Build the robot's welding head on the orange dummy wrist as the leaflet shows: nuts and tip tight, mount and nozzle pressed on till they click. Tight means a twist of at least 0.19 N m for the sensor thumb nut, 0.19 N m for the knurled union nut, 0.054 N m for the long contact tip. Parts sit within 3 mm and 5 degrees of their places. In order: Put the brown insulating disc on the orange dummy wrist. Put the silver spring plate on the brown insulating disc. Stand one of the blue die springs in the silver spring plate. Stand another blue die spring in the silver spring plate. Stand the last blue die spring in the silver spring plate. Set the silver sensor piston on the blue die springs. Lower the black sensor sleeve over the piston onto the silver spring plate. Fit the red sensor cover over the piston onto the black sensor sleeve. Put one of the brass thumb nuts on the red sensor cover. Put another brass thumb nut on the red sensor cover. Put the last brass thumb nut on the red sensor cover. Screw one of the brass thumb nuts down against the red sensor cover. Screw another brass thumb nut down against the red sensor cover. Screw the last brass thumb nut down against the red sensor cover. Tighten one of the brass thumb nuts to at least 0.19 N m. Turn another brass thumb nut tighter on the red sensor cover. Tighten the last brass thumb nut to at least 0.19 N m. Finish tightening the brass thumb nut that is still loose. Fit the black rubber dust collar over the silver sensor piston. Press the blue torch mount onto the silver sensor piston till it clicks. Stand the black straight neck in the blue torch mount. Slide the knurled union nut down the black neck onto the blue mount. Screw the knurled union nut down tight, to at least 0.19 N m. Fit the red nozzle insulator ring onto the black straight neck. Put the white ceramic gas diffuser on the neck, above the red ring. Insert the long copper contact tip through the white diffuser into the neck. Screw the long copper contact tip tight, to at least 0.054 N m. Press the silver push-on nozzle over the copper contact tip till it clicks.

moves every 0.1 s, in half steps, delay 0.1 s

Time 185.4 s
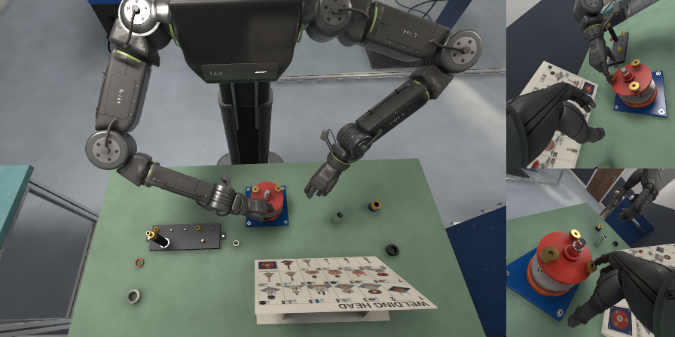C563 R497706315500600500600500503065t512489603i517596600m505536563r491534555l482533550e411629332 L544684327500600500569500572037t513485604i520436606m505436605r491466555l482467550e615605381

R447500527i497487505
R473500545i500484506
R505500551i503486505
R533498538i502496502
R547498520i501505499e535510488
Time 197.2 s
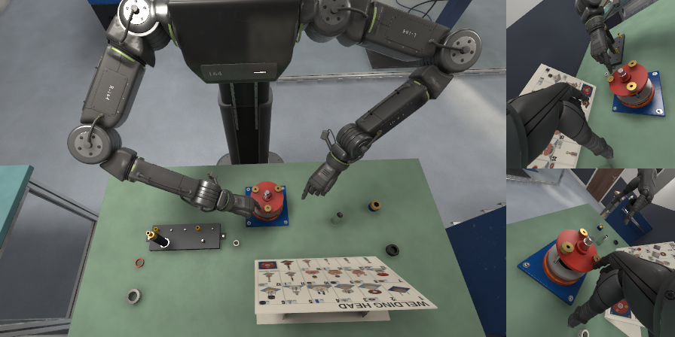C563 R488703317500600500600500502060t512490603i513589604m505536563r491534555l482533550e401626334 L543684328500600500574500568060t512511603i513412604m505463563r491466555l482467550e614605381

R437428510500508500500t500499500e430450521 L474518531500574500500e490502461
R398446517502514499500e405450546 L472522532500580500500
R370462520502518499500e389450570 L474530531500580500500
R354470523502520499500 L475540529500576500500
R349472525500520500500 L481552521500554500500
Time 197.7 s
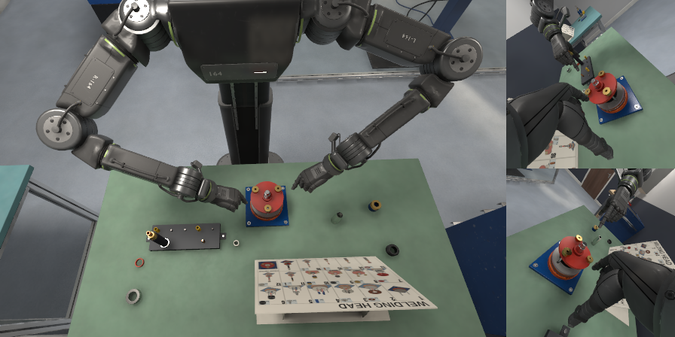C563 R475691319501600499600499496059t512490603i513587605m505536563r491534555l482533550e387617340 L539688334501600500597499526060t512511603i513412604m505463563r491466555l482467550e613606375

R349476525501522502500 L488556513
R351476523501522502500 L495544507
R358478522501520502500
R379482520501516502500 L500510503500502500500
R405486516500512500500 L500502503
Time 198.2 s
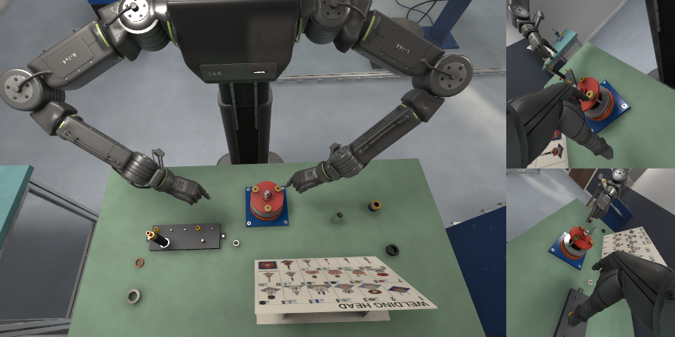C563 R445686323501600499598499482059t513490603i513587605m505536563r491534555l482533550e367606361 L536697336500600500600500503060t512511603i513412604m505463563r491466555l482467550e609611369

R438490511500508500500
hold
hold
hold
hold
